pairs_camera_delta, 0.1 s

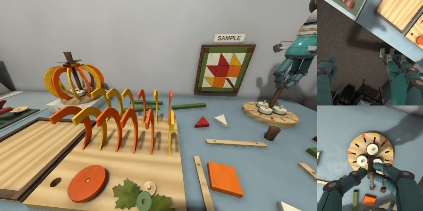R 458 -80 391, 0 88 48, 97 -11 20, 10, tips 0 -15 144, 12 14 146, -12 12 145. L -417 -36 -106, 0 88 48, 90 -21 38, 126, tips 0 75 145, 12 -74 147, -12 -74 147. Base. Head -25 29. Camera 234, 0 -88 -48

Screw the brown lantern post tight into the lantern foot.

R: position x=+0 y=+0 z=-1 rotation rx=-0.5 ry=-18.5 rz=-10.1 grip=-1 thumb thumb_x=+0 thumb_y=+1 thumb_z=+1 index index_x=+0 index_y=+0 index_z=+0 middle middle_x=+0 middle_y=-1 middle_z=+0 | L: position x=+0 y=+0 z=+0 | base forward=+0 left=+0 turn_left=+0.0
